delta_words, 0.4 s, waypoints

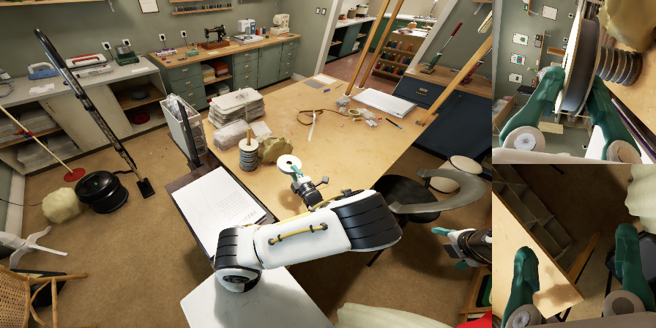R 552 506 164, 31 91 29, 19 23 -95, 72. L 197 559 485, -31 1 95, 0 100 -1, 17. Camera 1675, 0 73 68, 100 0 0

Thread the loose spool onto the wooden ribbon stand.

R right 0 tipaway 0 L left 55 up 53 away 63 ccw 1 close 17
